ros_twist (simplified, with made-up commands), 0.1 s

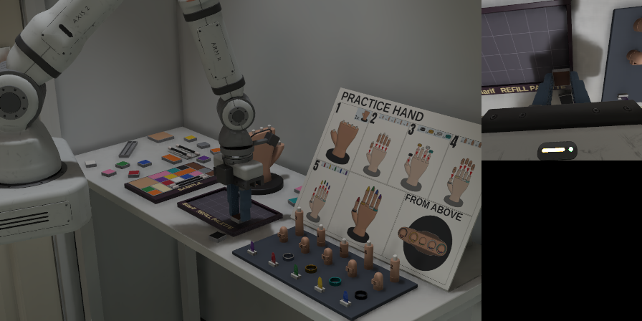R 476 -87 40, 0 0 -100, 31 -95 0, 27. Base. Camera -34 -1532 737, 31 88 -35, 94 -35 -4

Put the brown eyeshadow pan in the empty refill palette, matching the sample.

twist: {linear: {x: -0.002, y: 0.001, z: -0.037}, angular: {x: 0.00, y: 0.00, z: 0.00}}
gripper: {position: 0.025}
cmd_vel: {linear: {x: 0.000, y: 0.000}, angular: {z: 0.00}}
